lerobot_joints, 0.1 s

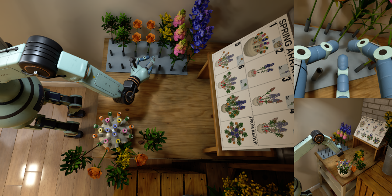R joints 5 44 91 -77 -67 126, 636 161 126, 48 85 -21, 87 -49 -2, 17, tips 0 -16 147, 15 8 147, -15 8 147. Torso joints 204. Base. Camera 589 -324 955, 4 32 -95, 100 1 4
{"j1.pos": 5.5, "j2.pos": 43.6, "j3.pos": 90.7, "j4.pos": -76.8, "j5.pos": -67.3, "j6.pos": 126.5, "grip.pos": 12, "thumb_x.pos": 0.0, "thumb_y.pos": -16.5, "thumb_z.pos": 146.5, "index_x.pos": 14.7, "index_y.pos": 8.4, "index_z.pos": 146.9, "middle_x.pos": -14.6, "middle_y.pos": 8.1, "middle_z.pos": 146.9, "t1.pos": 203.8, "forward.pos": 0.0, "left.pos": 0.0, "turn_left.pos": 0.0}

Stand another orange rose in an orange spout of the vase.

{"j1.pos": 5.7, "j2.pos": 49.7, "j3.pos": 80.9, "j4.pos": -84.0, "j5.pos": -74.4, "j6.pos": 131.0, "grip.pos": 12, "thumb_x.pos": 0.0, "thumb_y.pos": -16.5, "thumb_z.pos": 146.5, "index_x.pos": 15.0, "index_y.pos": 8.4, "index_z.pos": 146.7, "middle_x.pos": -14.4, "middle_y.pos": 8.9, "middle_z.pos": 147.0, "t1.pos": 203.8, "forward.pos": 0.0, "left.pos": -0.1, "turn_left.pos": 0.0}
